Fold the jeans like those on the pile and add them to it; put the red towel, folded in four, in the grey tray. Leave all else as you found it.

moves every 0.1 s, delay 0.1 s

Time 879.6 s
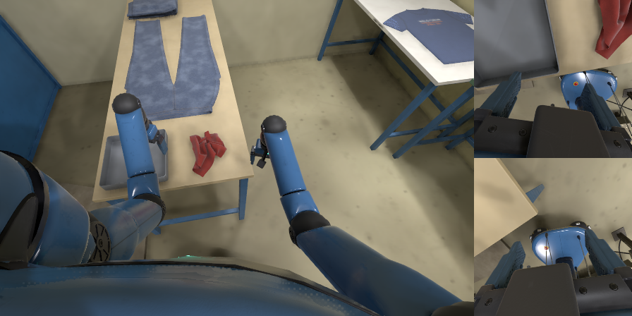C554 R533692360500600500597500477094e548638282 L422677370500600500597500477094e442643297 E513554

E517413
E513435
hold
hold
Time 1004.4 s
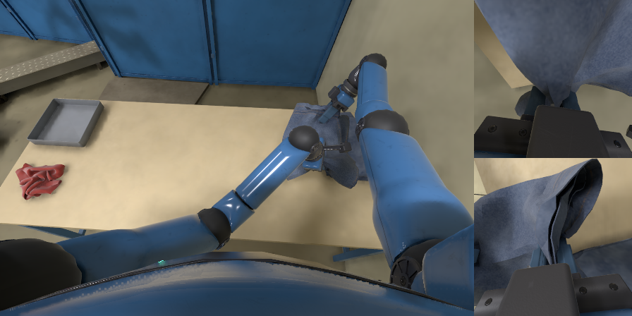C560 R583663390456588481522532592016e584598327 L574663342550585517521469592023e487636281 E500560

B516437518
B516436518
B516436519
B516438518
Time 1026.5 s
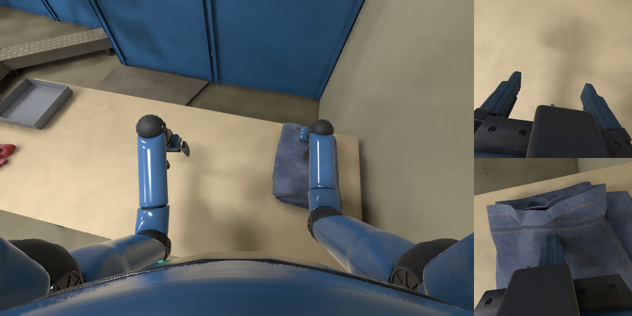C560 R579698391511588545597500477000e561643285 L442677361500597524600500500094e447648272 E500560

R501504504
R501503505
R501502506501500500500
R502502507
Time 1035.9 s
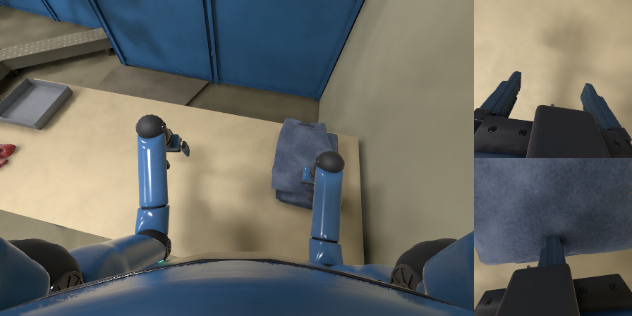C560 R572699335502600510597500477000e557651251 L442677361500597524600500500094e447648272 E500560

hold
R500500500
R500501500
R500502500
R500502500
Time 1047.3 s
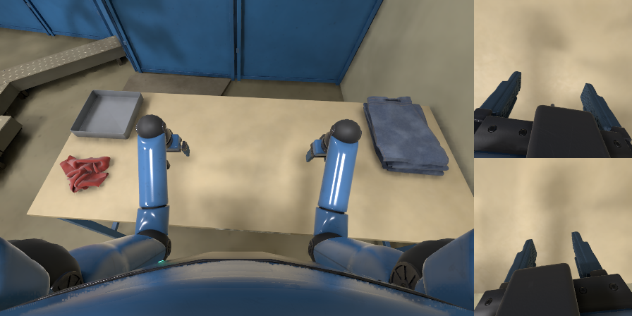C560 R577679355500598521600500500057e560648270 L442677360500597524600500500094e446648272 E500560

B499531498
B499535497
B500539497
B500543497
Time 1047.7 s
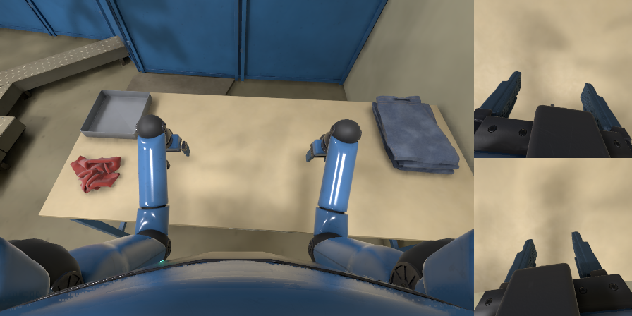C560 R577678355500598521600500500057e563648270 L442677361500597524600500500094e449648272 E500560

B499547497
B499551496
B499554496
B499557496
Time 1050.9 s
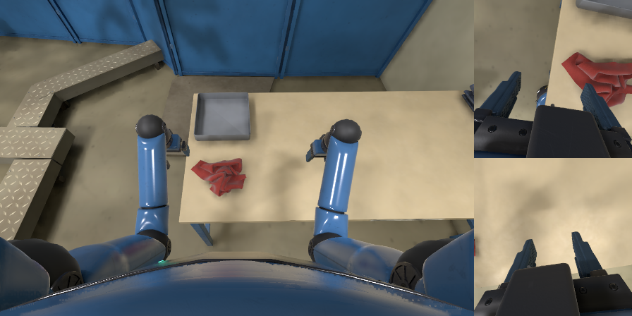C560 R577678355500598521600500500057e560648270 L442677361500597524600500500094e446648272 E500560

hold
R490501498500499500500
R480503496499498501497
R471504494499498501500
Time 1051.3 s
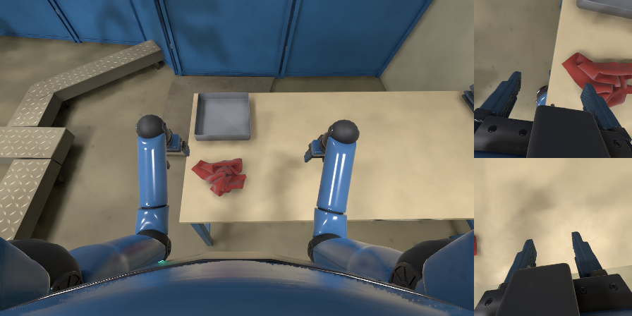C560 R575679355500598521600500501057e561648269 L442677360500597524600500500094e447648272 E500560

R464505492499497501500
R457506491498496501500
R452506491498496502500
R451506491498496502500
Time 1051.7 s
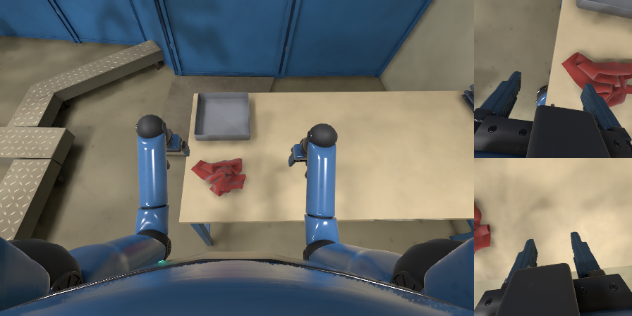C560 R555682351497598518600501507054e556650265 L442677361500597524600500500094e447648272 E500560

R451506491498495502497
R451507490498495502500
R452507490498496502500
R451507490499496502500
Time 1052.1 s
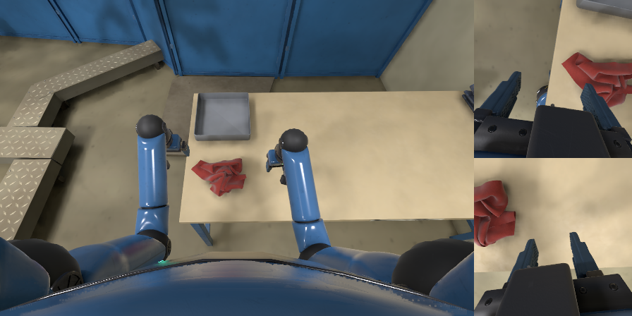C560 R534685347495599515599504513051e553650263 L442677361500597524600500500094e447648272 E500560

R451506491499495502497
R451506490498495502500
R451506491498496502500
R451506491498496502500
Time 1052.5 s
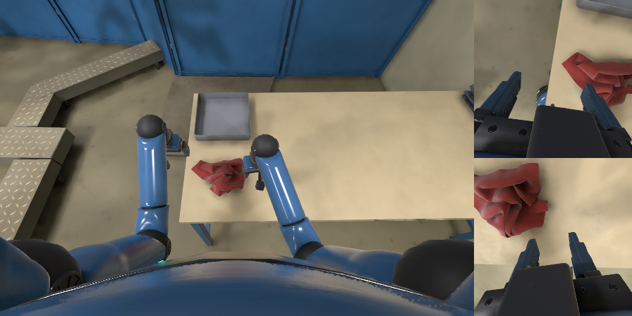C560 R512687343492599512598506520048e549649265 L442677361500597524600500500094e447648272 E500560

R452506491498495502500
R456506492498496502500
R460505492499497502497
R468503494499497502500
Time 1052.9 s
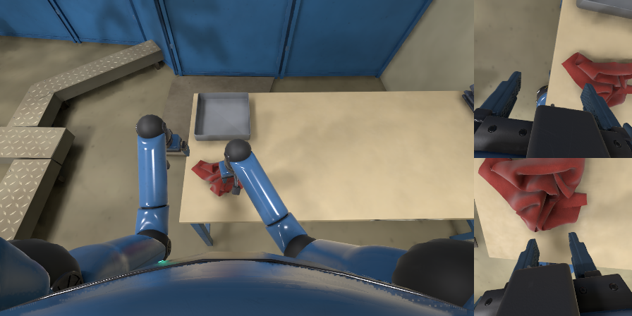C560 R492690339489599509596508525048e543648269 L442677360500597524600500500094e447648272 E500560

R477502495499497501500
R488501498
R496501499
hold
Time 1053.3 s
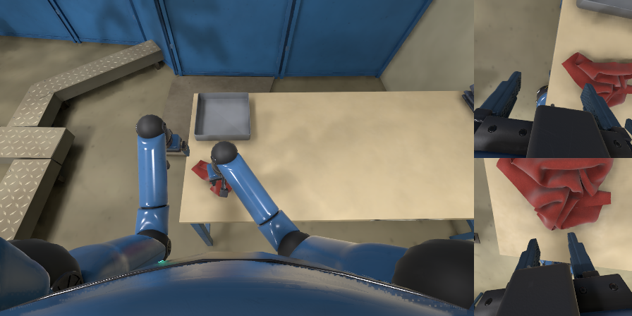C560 R486691337488599508596509527045e540647270 L442677361500597524600500500094e447648272 E500560

hold
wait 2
R497503501499501499500
R493507503499502498500
R489511504498503498500
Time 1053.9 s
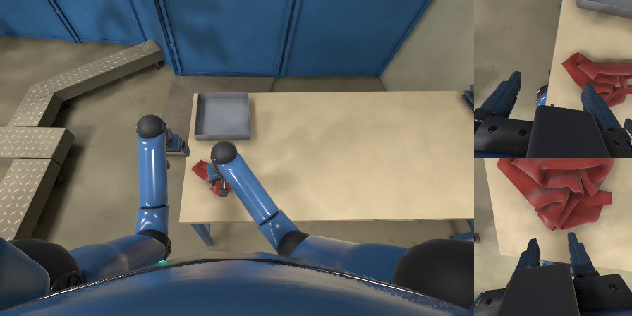C560 R485692338489599507596509526045e539646271 L442677361500597524600500500094e447648272 E500560

R487515504498504498500
R486517504498505497500
R487519504497506496497
R489520504497506496500
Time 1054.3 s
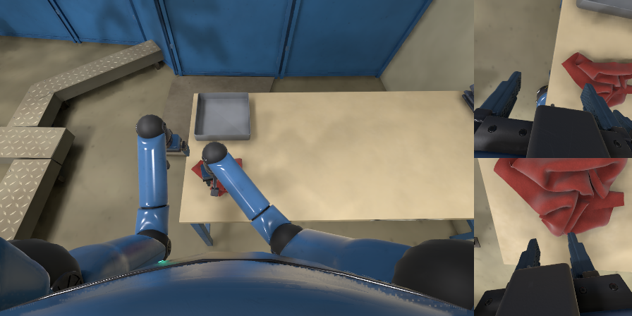C560 R479699340494600504598505520045e533643276 L442677360500597524600500500094e447648272 E500560

R492521502497505496500
R495522501498504497500
R498522500499503498500
R499521500499502498500
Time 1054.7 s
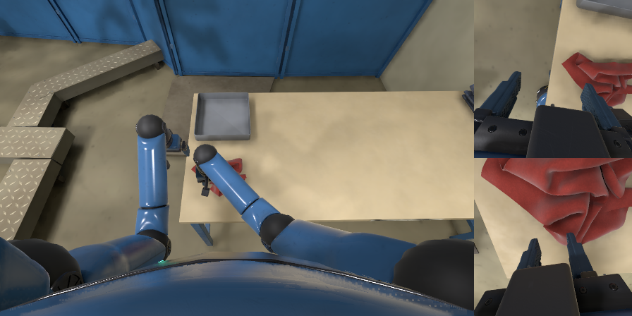C560 R476708341500600501599500513042e529641280 L442677360500597524600500500094e447648272 E500560

R500520500500501498500
R500516500
R501512499500500499500
R500506500
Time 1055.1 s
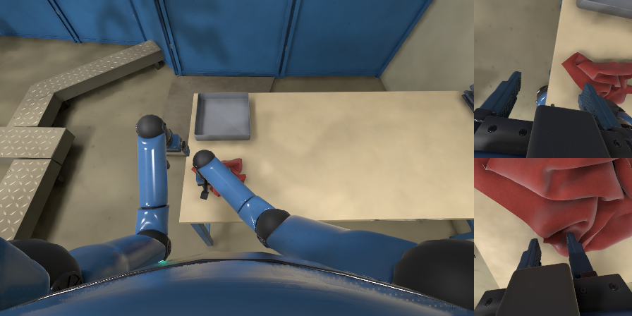C560 R476716341502600500599498511042e526639282 L442677361500597524600500500094e447648272 E500560

hold
hold
hold
hold
R500502500
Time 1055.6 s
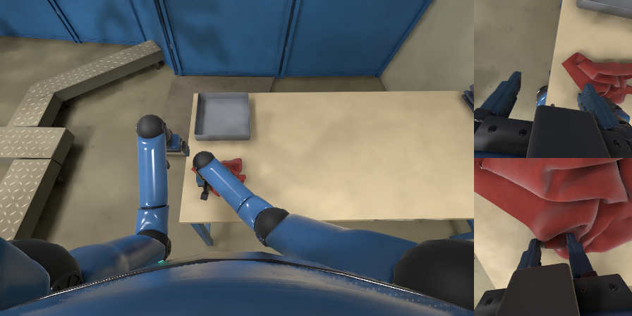C560 R476718341503600500599497511042e526639283 L442677361500597524600500500094e447648272 E500560

R500504500
R500504500
R501504499
R501504499
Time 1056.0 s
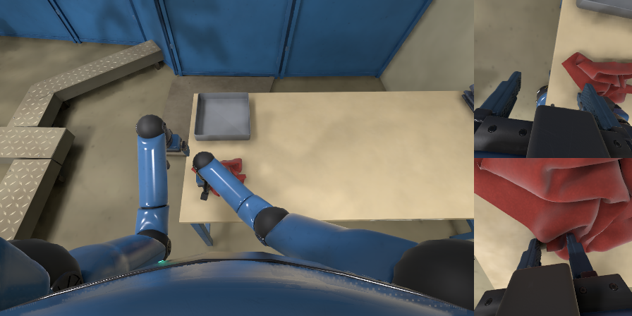C560 R476719341503600500599497511042e525638284 L442677361500597524600500500094e447648272 E500560

hold
hold
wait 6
R501504499499499498500
R501504499500499494500
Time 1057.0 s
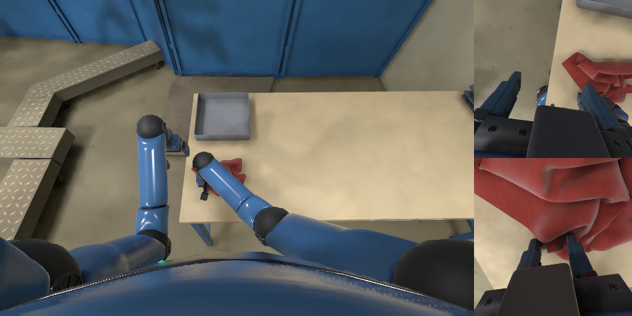C560 R476719341504600501599496511042e525638284 L442677361500597524600500500094e447648272 E500560

R500504499500500493500
R500504499
R501504499499500500496
hold
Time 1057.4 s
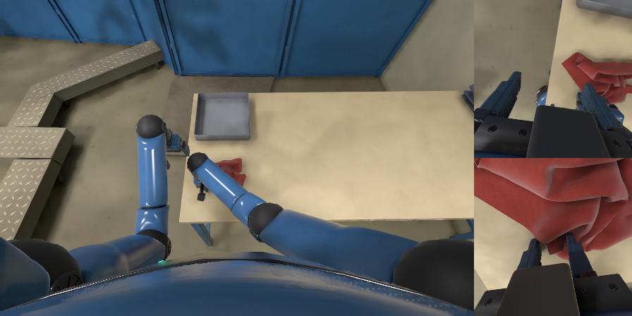C560 R476719341512599501599488511041e522636286 L442677361500597524600500500094e447648272 E500560

R502504500
R503503500
R503503500500500499497
hold
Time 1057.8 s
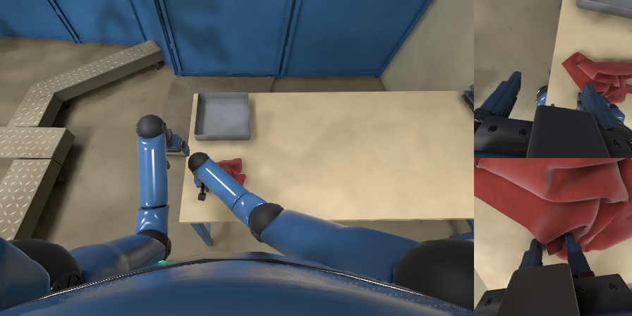C560 R476719341510599501599490512038e522636285 L442677361500597524600500500094e447648272 E500560

R503503499500500500497
R503504500
R503504500499500500497
hold
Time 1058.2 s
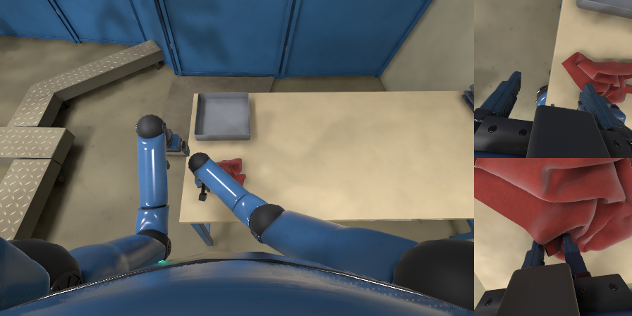C560 R477719341511599501599489512032e522636285 L442677361500597524600500500094e447648272 E500560

R503504499500500500497
hold
R502504499499500500497
R503504499
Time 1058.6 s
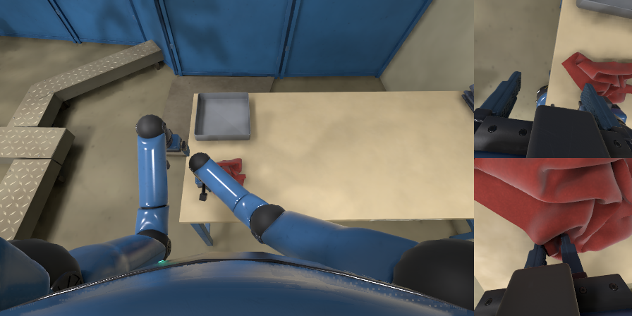C560 R478719341512599502599488512024e523637285 L442677361500597524600500500094e447648272 E500560

R503504499499500501497
hold
R503504499499500500497
hold
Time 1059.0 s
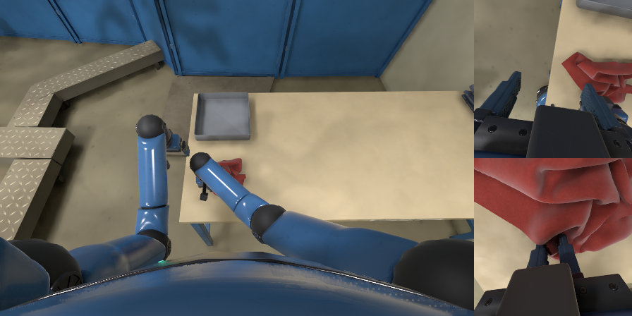C560 R478719341511599501599489512019e523637285 L442677361500597524600500500094e447648272 E500560

R503504499499500500497
hold
R502504499500500501497
hold
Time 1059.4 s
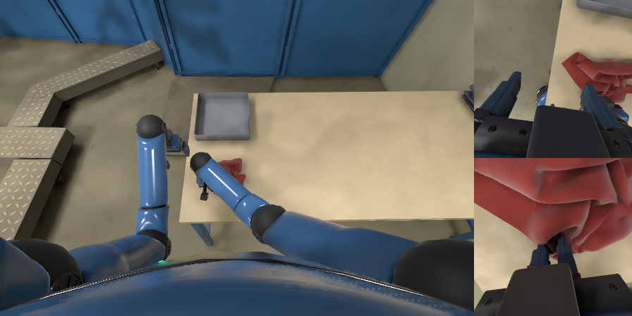C560 R479719342512599501599488512016e523637285 L442677361500597524600500500094e447648272 E500560

R502504499499500500497
hold
R502504499499500500497
hold
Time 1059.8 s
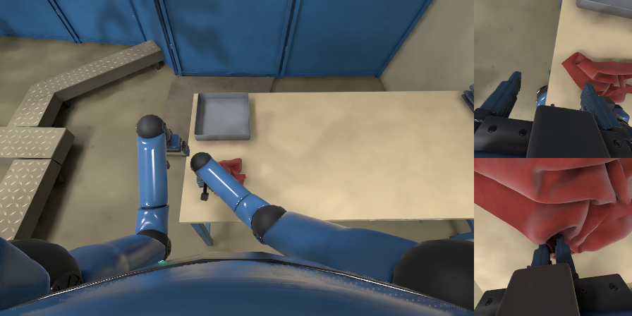C560 R479719342511599501599489512013e524637285 L442677361500597524600500500094e447648272 E500560

R501504499499500500497
hold
hold
hold
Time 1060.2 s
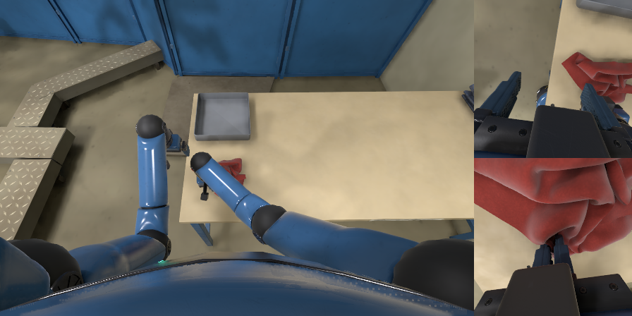C560 R479719342512599501599488511009e524637285 L442677361500597524600500500094e447648272 E500560

R501499499499500501497
R502492499499500501506
R502485499499500502506
R502479499
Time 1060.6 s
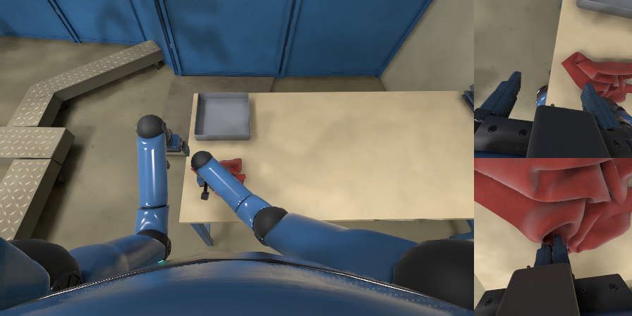C560 R479716341510599500599490512006e525638283 L442677360500597524600500500094e447648271 E500560

R503477498500498502500
R503477498500494502500
R505478497501489501500
R507479497502486500506
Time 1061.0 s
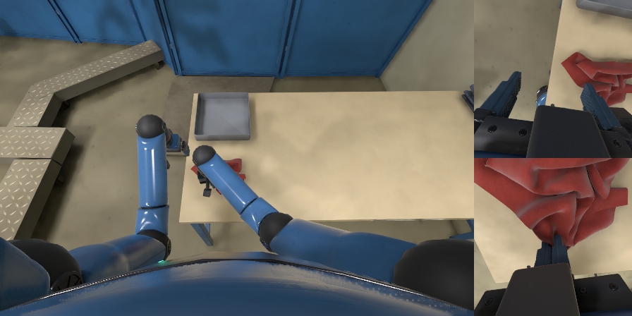C560 R481705340507600502598493520006e529641279 L442677361500597524600500500094e447648272 E500560

R510481496503484500500
R513482495503484500500
R515482494502484500500
R517483494502483500506
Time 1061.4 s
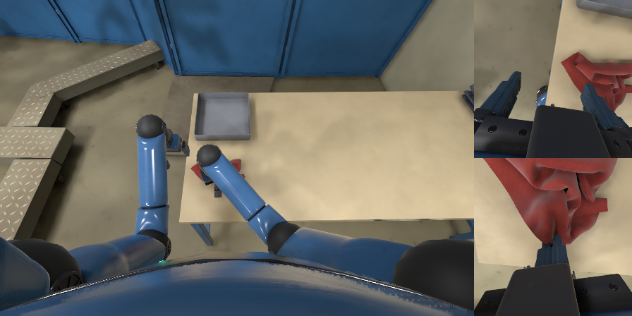C560 R486697338505600507590492543004e535645273 L442677361500597524600500500094e447648272 E500560

R519485493503483500500
R521486492503484501500
R521488491502486500500
R520491491502487500500
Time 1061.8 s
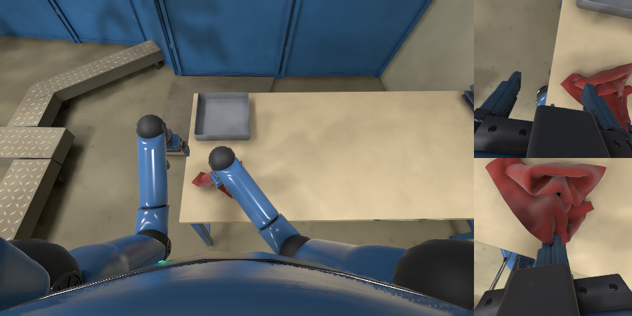C560 R494691335502599512579491561004e541648268 L442677361500597524600500500094e447648272 E500560

R516494493502489500500
R512496495501492500500
R507498497
R503500499500499500500
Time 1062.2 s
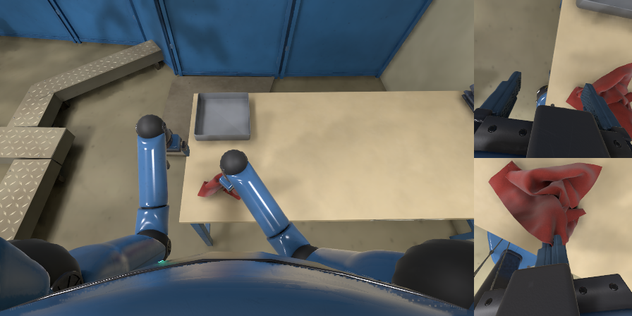C560 R500689333500599514569490572004e547650262 L442677361500597524600500500094e447648272 E500560

R500500500
hold
hold
hold
hold
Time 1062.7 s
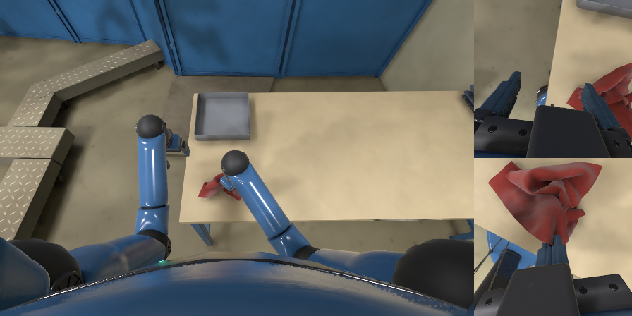C560 R501689332500599514569490572004e547650261 L442677361500597524600500500094e447648272 E500560

R500500500 L504504495499498500496
R500502500 L507508490498495499493
R501503500 L511512486497493498500
R501504500499500501500 L514514482496491498500
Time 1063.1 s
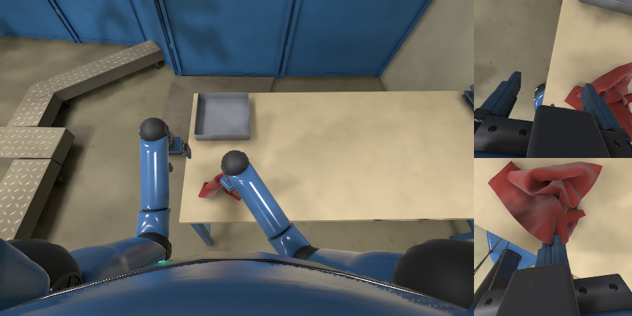C560 R501689332500599514569490572004e547650261 L445680357500598521600499507087e448649269 E500560

R501504500 L517517478495489498493
R501504500500500501500 L518519477495489498500
R501505500500499502500 L518520476495488498493
R501505500 L518520476495488497500
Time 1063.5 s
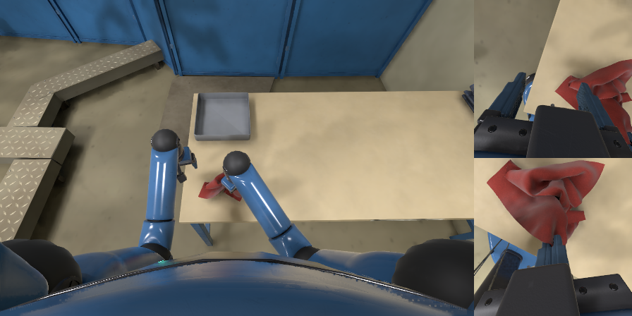C560 R501691333498599513569492572004e548650261 L453688347499599514597497524073e449650261 E500560

R501505500499500501500 L518519477495488497493
R501505500499500501500 L518519477495488497500
R501504500 L518518478495490498493
R501504500500500501500 L516516480496491498500
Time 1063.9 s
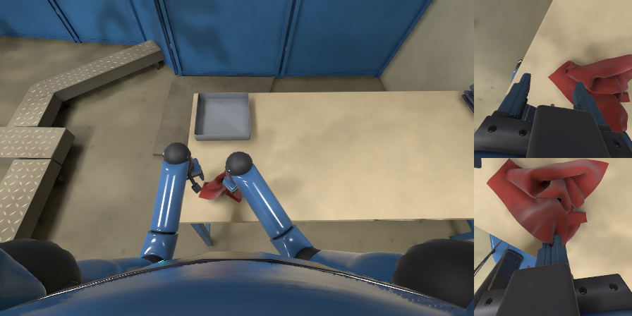C560 R501693333496599512569494572004e548650261 L460696338501600508592496539060e449651256 E500560

R500503500 L512513484497492498493
R500502500499500501500 L509509489497494498500
R500501500 L505504494498497499493
L501501498
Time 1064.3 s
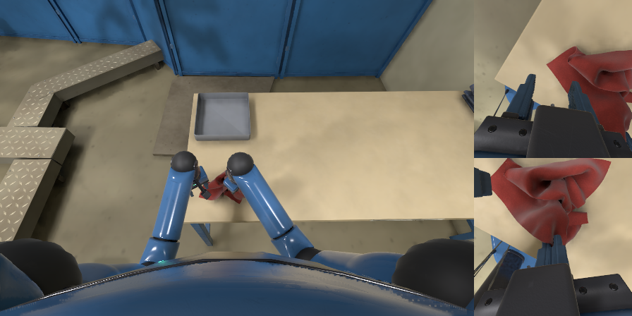C560 R502695333495599511569495572004e548650261 L465701332503600503587496549045e449651252 E500560

L500500500500500500497
hold
hold
L501502501500501500500
L502506502500502500497
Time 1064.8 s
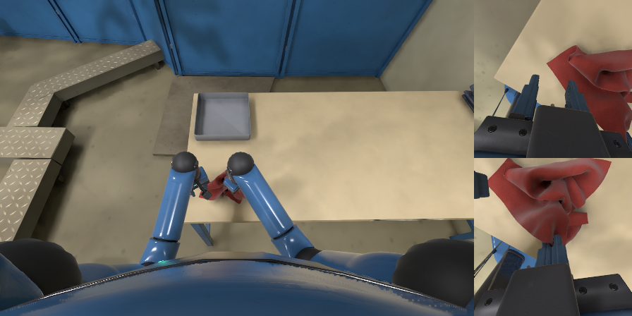C560 R502695333495599512569495572004e548650261 L465701332503600503587496549042e449651252 E500560

L504511504499502501500
L505515505499502502500
L504518504499503501500
L503520503499503501500
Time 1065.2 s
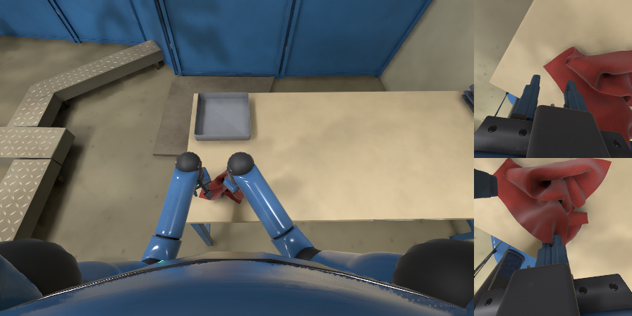C560 R502695333495599512569495572004e548650261 L466706333501600502588498547039e450651254 E500560

L502520501499502501500
L501519500500501501497
L500516500500501500500
L500512500
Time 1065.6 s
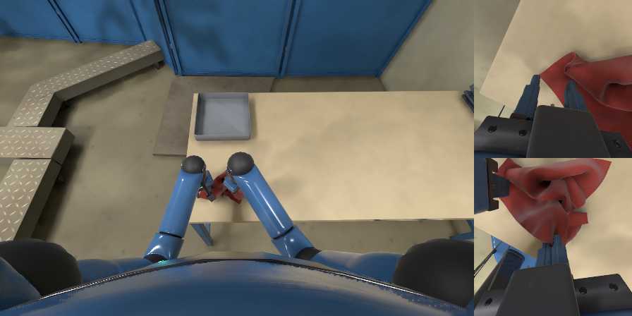C560 R502695333495599512569495572004e548650261 L467716334500600500590500544039e450651256 E500560

L500508500
hold
hold
hold
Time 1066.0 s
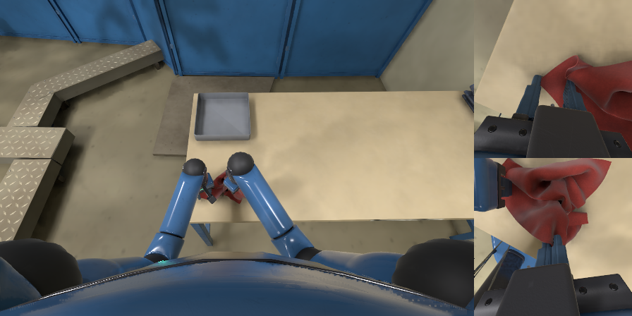C560 R502695333495599512569495572004e548650261 L467718334500600500590500543036e450651256 E500560

hold
hold
L500501500
L500502500
L500503500
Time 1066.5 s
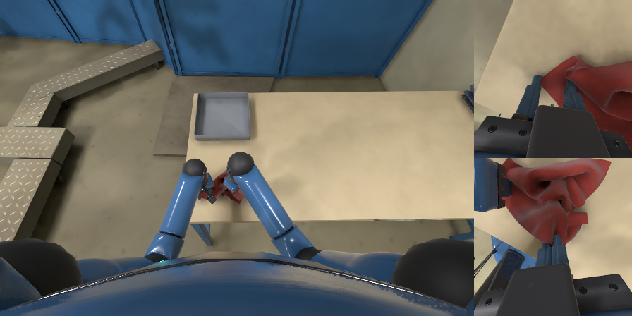C560 R502695333495599512569495572004e548650261 L467719334500600500590500543036e450651256 E500560

L500503500
L500503500
hold
L500503499
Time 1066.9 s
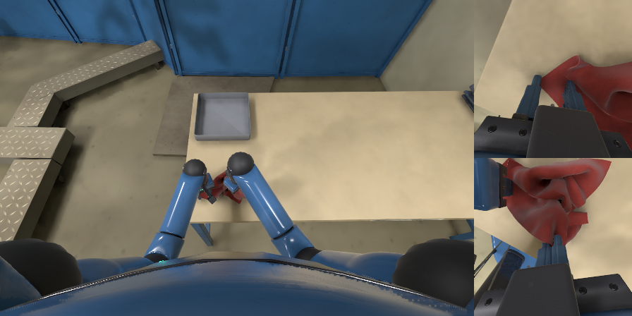C560 R502695333495599512569495572004e548650261 L467720335500600501590499543036e450651257 E500560

hold
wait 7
L500503499499499501497
hold
L500503500499500500497
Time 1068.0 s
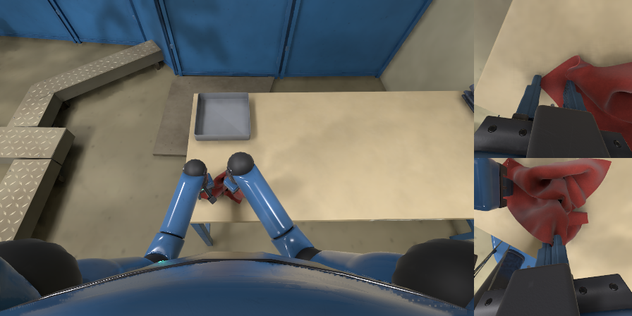C560 R502695333495599512569495572004e548650261 L467719335500600501590500544036e450651257 E500560

L500503500499500500497
hold
hold
L499503499499500500497
hold
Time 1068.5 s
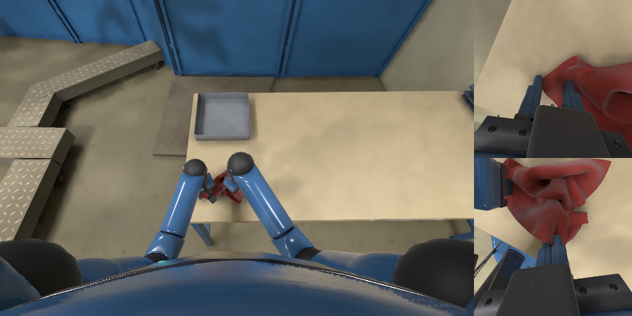C560 R502695333495599512569495572004e548650261 L467719335500600500590500544033e450651257 E500560

L500504499499500501497
hold
L499503499499500500497
hold
